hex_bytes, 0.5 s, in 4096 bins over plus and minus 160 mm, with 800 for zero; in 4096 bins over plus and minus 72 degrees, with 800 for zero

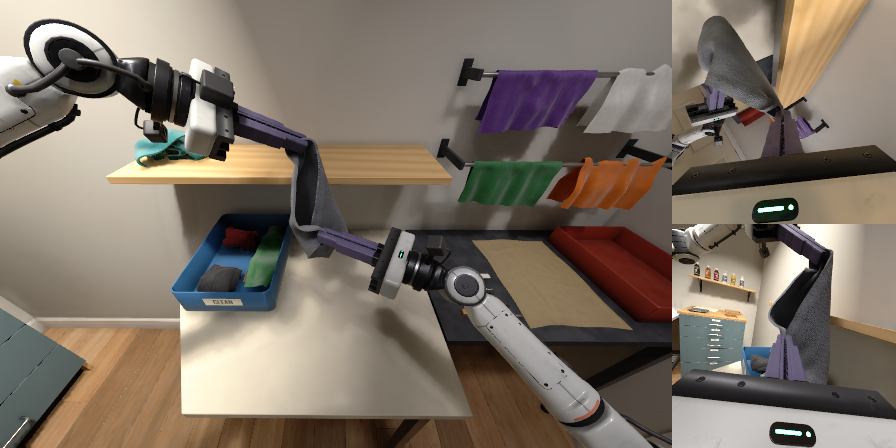R -22 299 347, -90 -6 43, 43 -7 90, 3. L -67 130 405, 75 46 47, -23 -49 84, 3. Base. Head 0 38. Camera 576, 0 61 79, 100 0 0

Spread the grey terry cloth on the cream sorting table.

7EC8347BC80A7CD7EBFF78617DF8067E1724648FE7800800800800800
